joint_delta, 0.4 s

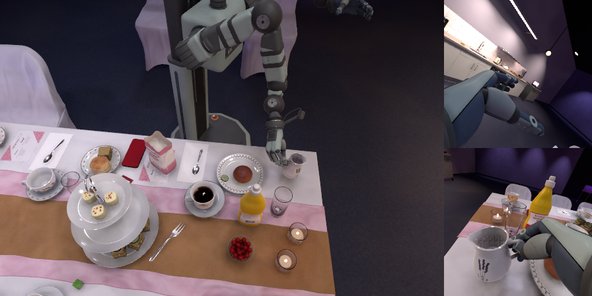R joints 131 -10 1 118 47 12 112, 519 -347 92, 60 -15 -79, -3 -99 17, 0, tips 13 47 100, 19 41 105, 6 42 104, -9 33 99. L joints 144 60 42 125 -15 21 12, 519 102 416, 27 -96 6, -94 -28 -18, 81, tips 13 10 103, 18 -89 104, 3 -89 105, -11 -90 102. Torso joints 593. Camera 586 -920 867, -29 53 -80, 87 49 1

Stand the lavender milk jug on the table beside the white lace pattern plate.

R495506498500496510506500t495519487i497482490m499491495r500500500
